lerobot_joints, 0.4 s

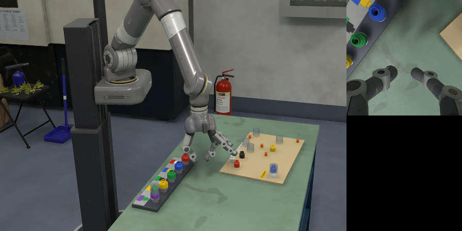R joints 43 36 -3 109 -4 41 -84, 434 -367 940, 3 1 -100, 92 39 3, 23, tips 0 -24 176, 30 125 157, 0 22 178, -30 118 163. Torso joints 835. Base. Camera 561 -1900 1718, -14 92 -37, 99 13 -3
{"j1.pos": 42.6, "j2.pos": 35.6, "j3.pos": -3.3, "j4.pos": 108.7, "j5.pos": -4.3, "j6.pos": 40.6, "j7.pos": -83.9, "grip.pos": 15, "thumb_x.pos": 0.0, "thumb_y.pos": -24.2, "thumb_z.pos": 175.9, "index_x.pos": 30.3, "index_y.pos": 124.6, "index_z.pos": 156.7, "middle_x.pos": 0.0, "middle_y.pos": 22.2, "middle_z.pos": 177.8, "ring_x.pos": -30.3, "ring_y.pos": 118.2, "ring_z.pos": 162.6, "t1.pos": 835.3, "forward.pos": 0.0, "left.pos": 0.0, "turn_left.pos": 0.0}

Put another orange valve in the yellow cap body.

{"j1.pos": 27.4, "j2.pos": 37.6, "j3.pos": -5.0, "j4.pos": 105.0, "j5.pos": -3.9, "j6.pos": 43.0, "j7.pos": -71.9, "grip.pos": 15, "thumb_x.pos": 0.0, "thumb_y.pos": -24.7, "thumb_z.pos": 176.0, "index_x.pos": 30.3, "index_y.pos": 124.7, "index_z.pos": 156.6, "middle_x.pos": 0.0, "middle_y.pos": 22.3, "middle_z.pos": 177.5, "ring_x.pos": -30.3, "ring_y.pos": 121.2, "ring_z.pos": 159.6, "t1.pos": 836.1, "forward.pos": 0.0, "left.pos": 0.0, "turn_left.pos": 0.0}
